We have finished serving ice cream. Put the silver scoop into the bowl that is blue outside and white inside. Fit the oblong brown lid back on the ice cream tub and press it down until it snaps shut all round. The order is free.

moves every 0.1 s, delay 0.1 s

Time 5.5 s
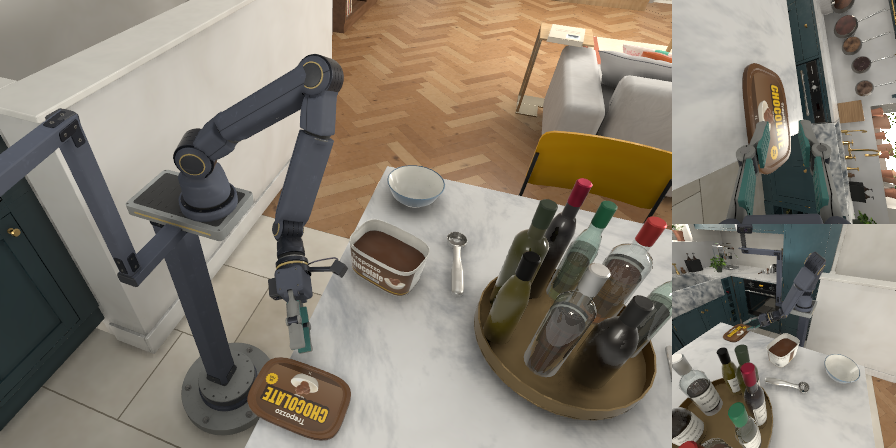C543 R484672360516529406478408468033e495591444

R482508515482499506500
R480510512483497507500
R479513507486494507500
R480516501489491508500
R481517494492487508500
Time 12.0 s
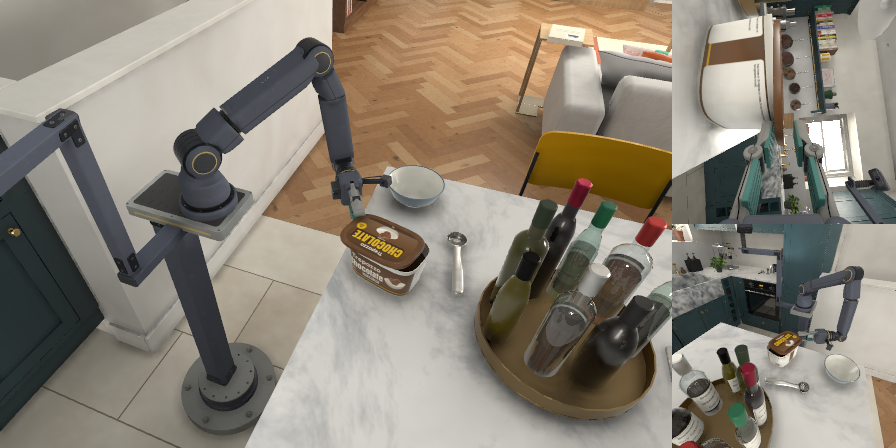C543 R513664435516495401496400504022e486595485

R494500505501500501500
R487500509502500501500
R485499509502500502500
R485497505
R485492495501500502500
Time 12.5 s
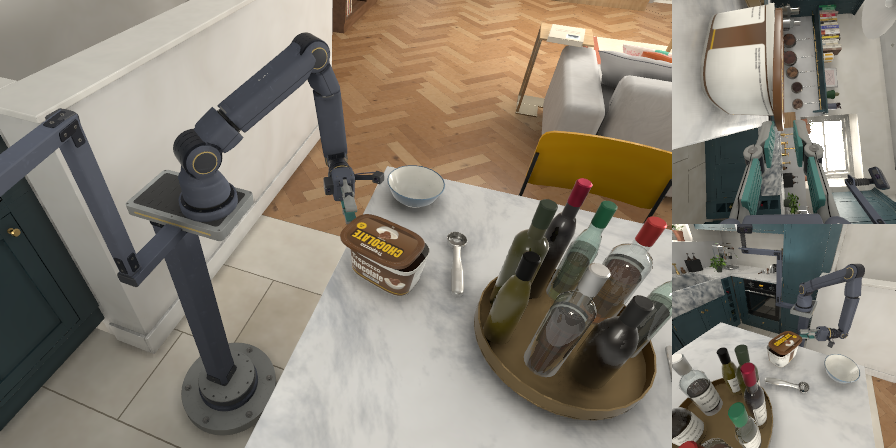C543 R507663438517498401498400502022e483592487

R487490487502500502500
R492493489
hold
hold
hold
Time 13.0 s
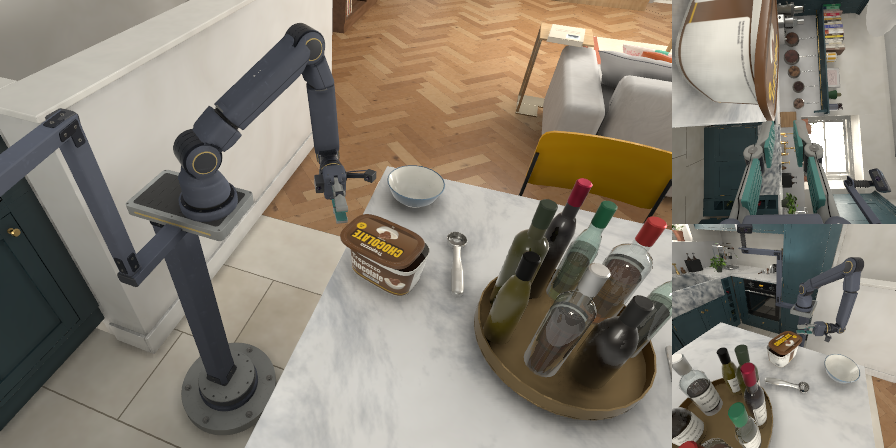C543 R503661434517500401500400500022e481587484

R504500497
R508500494
R510500493
R510500493
R508500494
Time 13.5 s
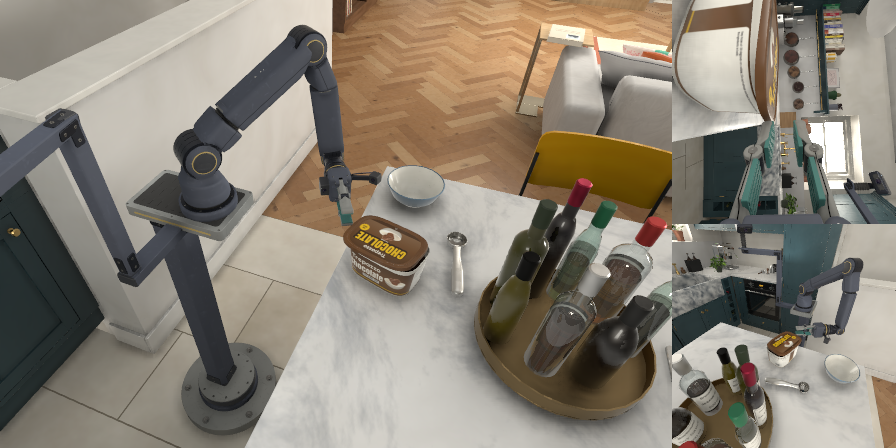C543 R507661432516500401500400500022e483588482

R506500495
hold
hold
hold
R498497502
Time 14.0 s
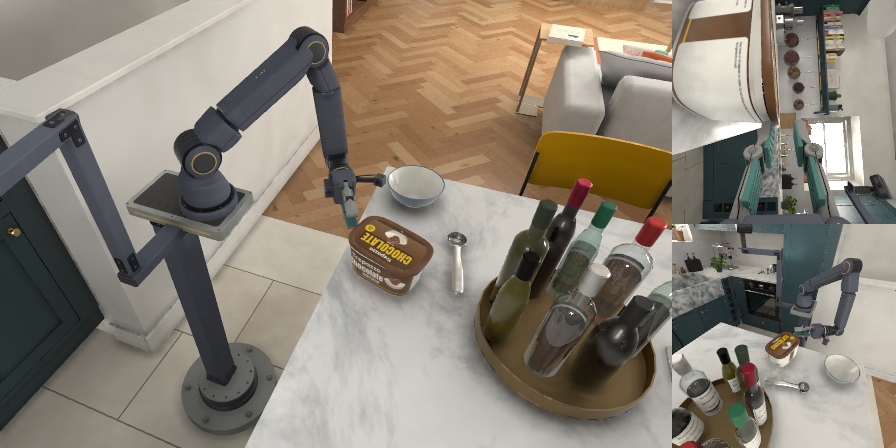C543 R509661430517500401500400500022e484588482

R497493503
R499488501503499500500
R502484499507498500479
R507485496511497500500
R511489493515496500500
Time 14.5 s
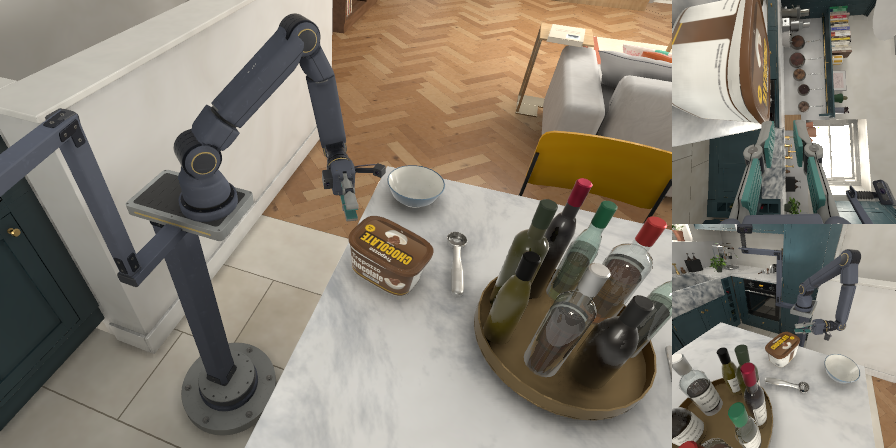C543 R510654430519510402500401490022e477577476

R512492492517495500500
R512493492517494501500
R513495491517493501500
R513496491518493501500
R512497491518493501500
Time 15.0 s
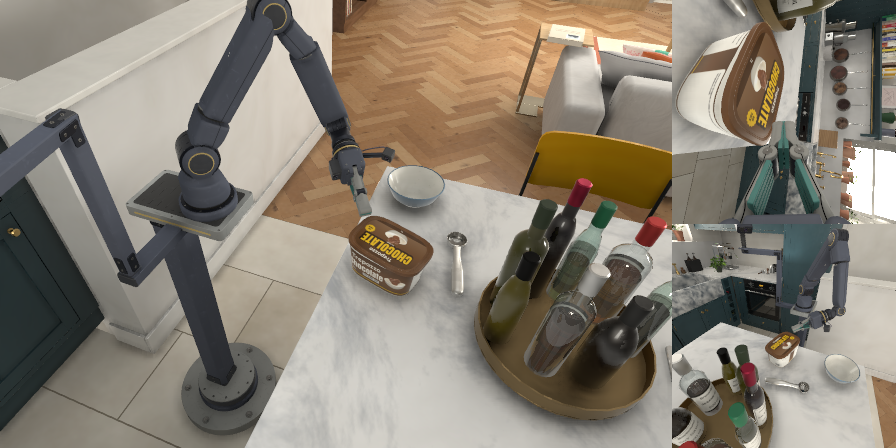C543 R517651426529542414505409458000e465563462

R512498491517493501500
R512500491517493501500
R513501491518493500500
R513502491518493500500
R513503490517493499500
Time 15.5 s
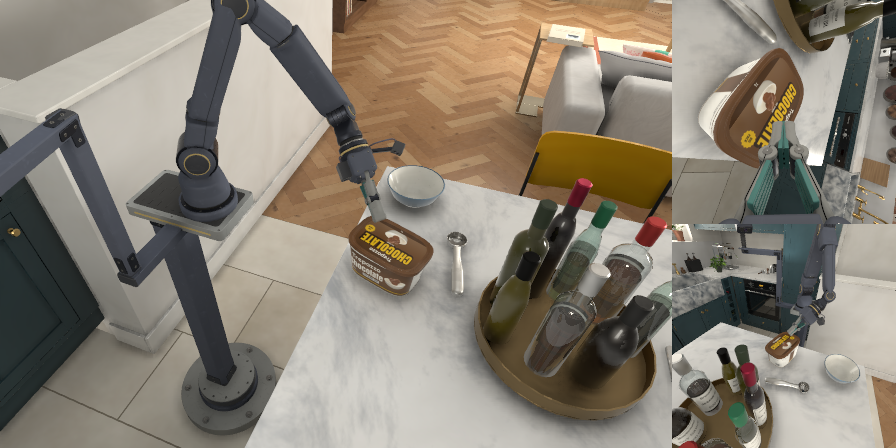C543 R524651421538568437514429432000e453556451

R513504490517493498500
R513504491517493497500
R513505491517493496500
R512505491517494495500
R510504492516494496500
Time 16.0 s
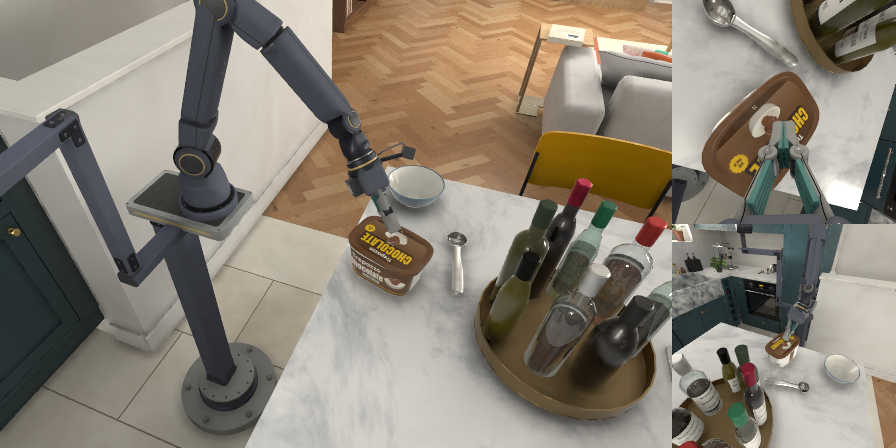C543 R531653415548581467521453414000e451555443

R508503494514495498500
R504501494511496503500
R499500496509497510500
R496502499507498513500
R496506501505498512500e506507480
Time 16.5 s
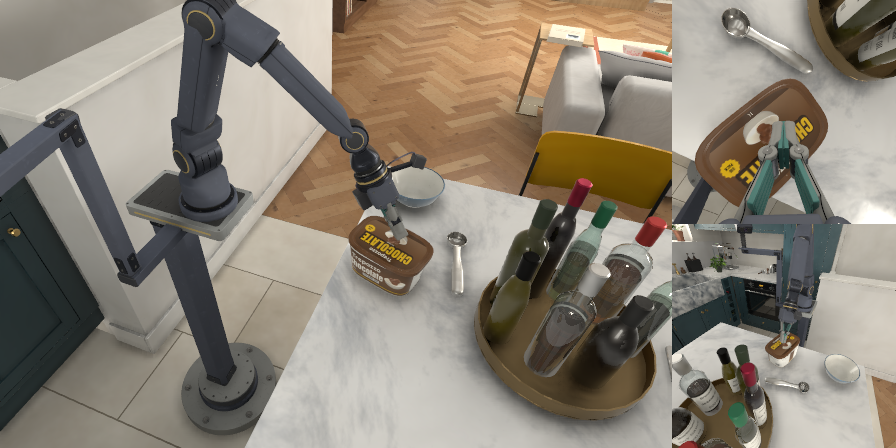C543 R533654413541591487530474408000e451557428

R497506501502499508500e505506485
hold
hold
R500505500
R500509500
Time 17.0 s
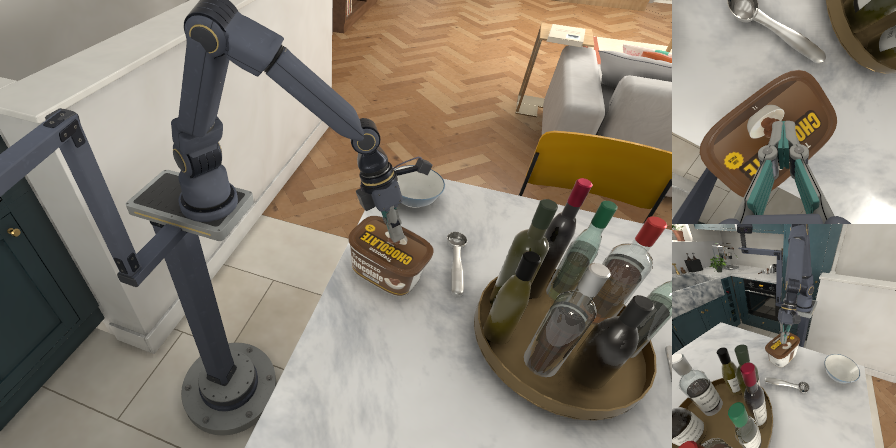C543 R532657413534593489532477408000e453559424

R500508500
R500505500e501502494
R499504501e499502493
Re500502495
R498505502
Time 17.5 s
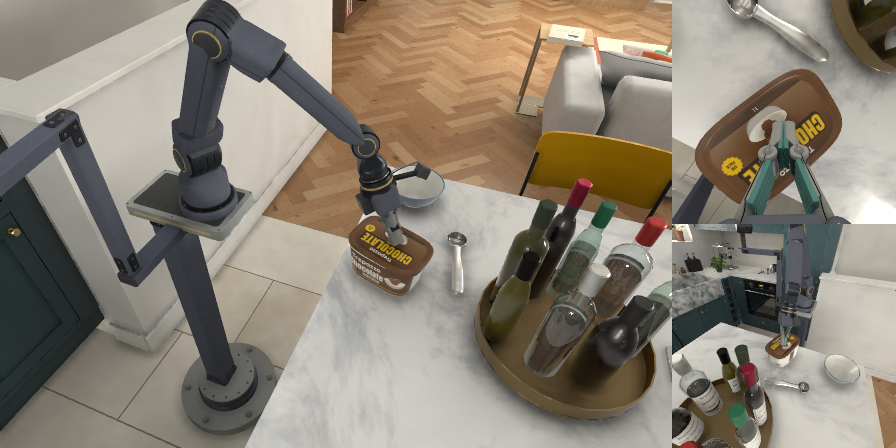C543 R532659413534593489532477408000e453560422

R498506502
R498508502
R498510502
hold
hold
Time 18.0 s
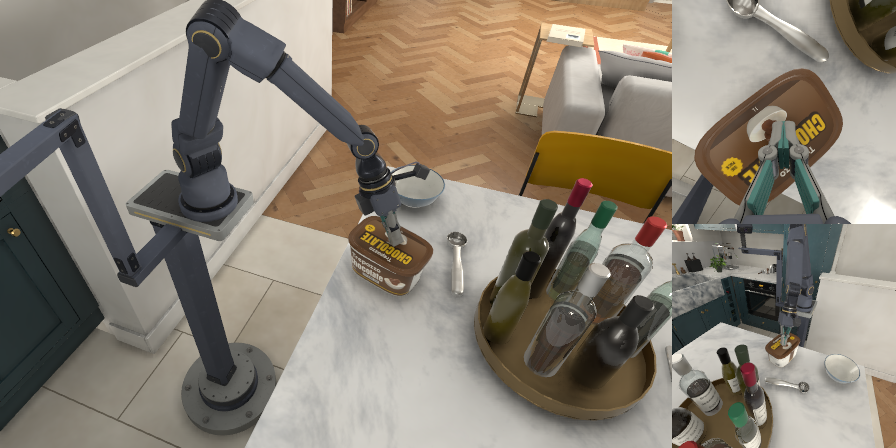C543 R532659414535593488532476408000e453560422

R499504501
R499499500
R502492498
R502488499
R500492499
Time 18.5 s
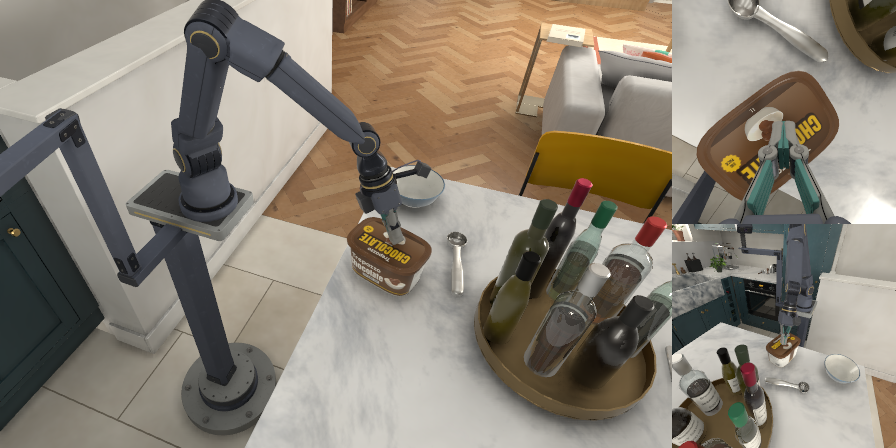C543 R532656413534593489532477408000e452559422

hold
hold
hold
R501505500
R500510500
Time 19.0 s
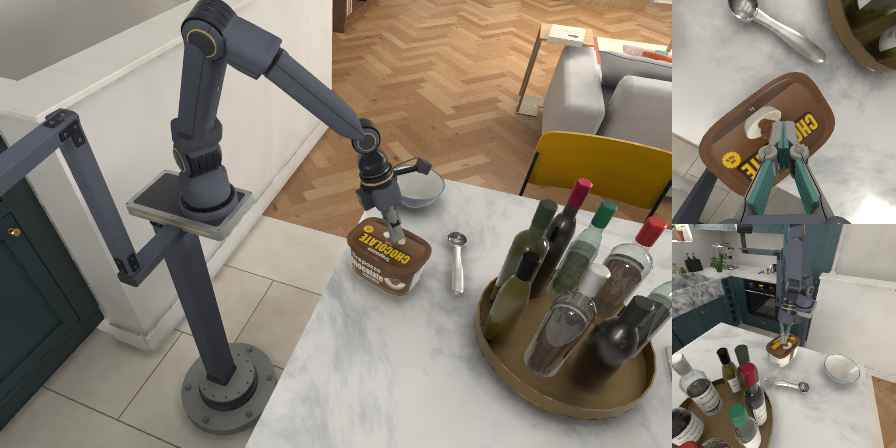C543 R532657413534593489532477408000e452559421

R500511500
R500509499
R500508500
R500508500
R500509500
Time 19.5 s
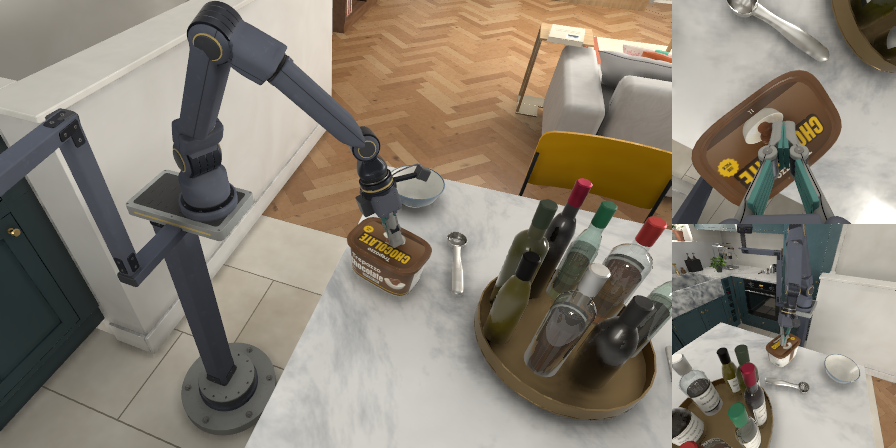C543 R532660413534593489532477408000e454560421

hold
hold
hold
R499511500
R499512500
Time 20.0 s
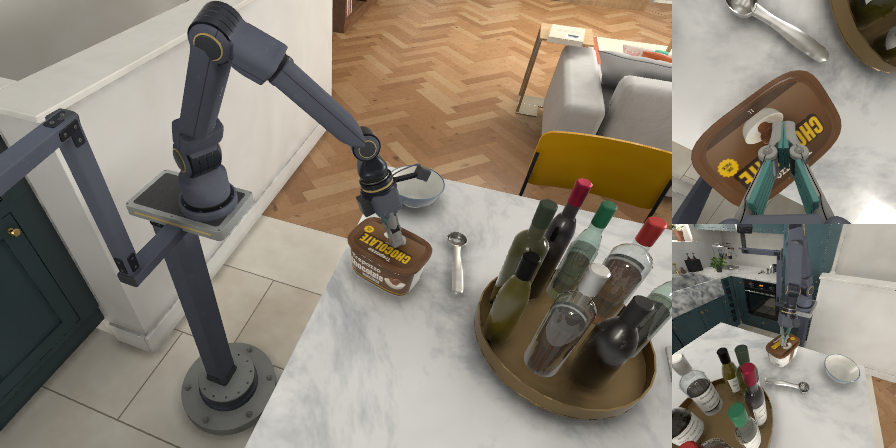C543 R532660413535593488532476408000e454560421

hold
hold
R501500500501499501540
R505489499501497501540
R515485497500492502540
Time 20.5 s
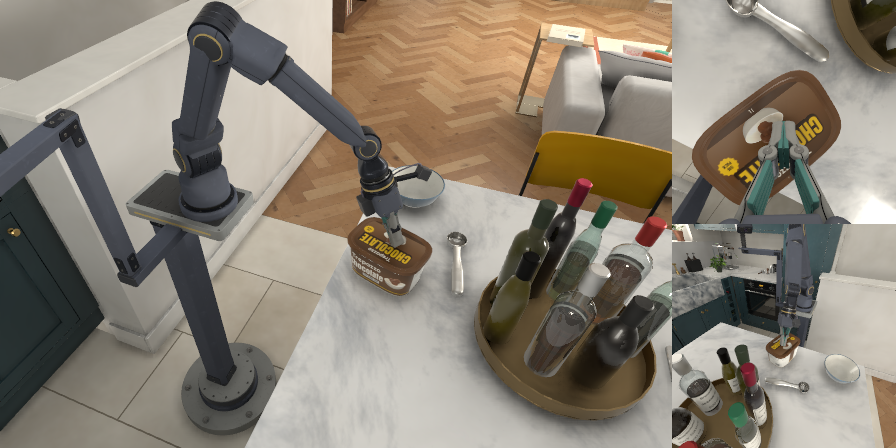C543 R533658413534593489534477409000e453560420

R522488494498488503540
R526492493497486504540
R529494493497484504540
R530496494498483504538
R530498494498484504500
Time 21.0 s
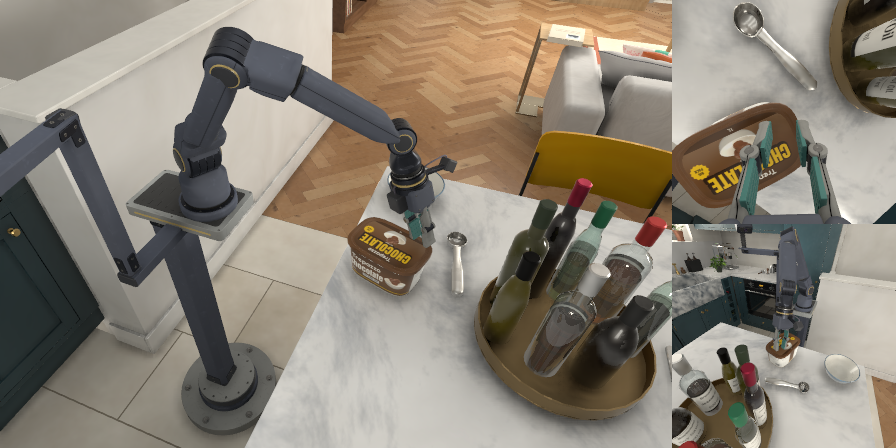C543 R548653410529596494560477423036e463569411

R530499494497484503500
R530500495497484503500
R529501496497484504500
R526503497497484504500
R517511499497484503500
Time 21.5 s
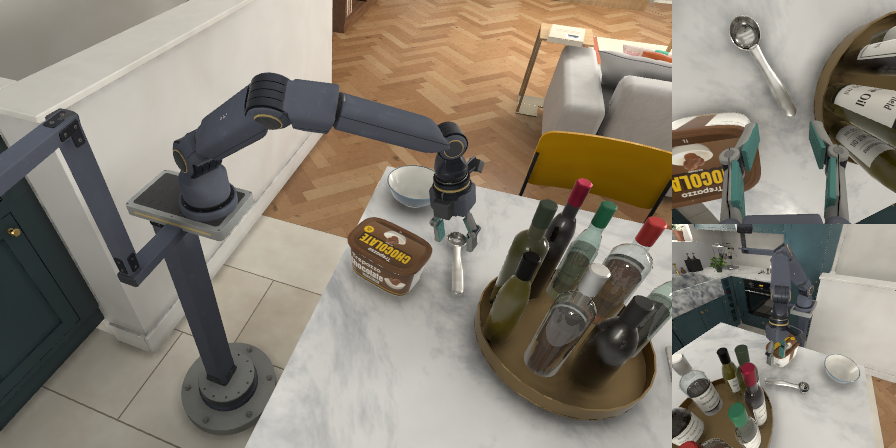C543 R563654408522597497582480446057e478584407

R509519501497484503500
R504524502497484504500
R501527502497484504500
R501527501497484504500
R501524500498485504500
